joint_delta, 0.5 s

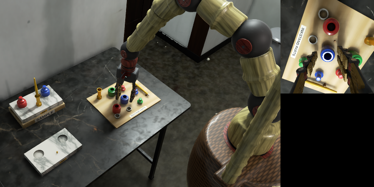R joints -11 36 31 87 1 26 70, 601 113 799, 0 0 -100, 86 51 1, 54. Torso joints 266. Base. Camera -181 818 1899, 49 -50 -71, -63 -77 11

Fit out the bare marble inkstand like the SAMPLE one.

R500501500499496501503479 B500500500
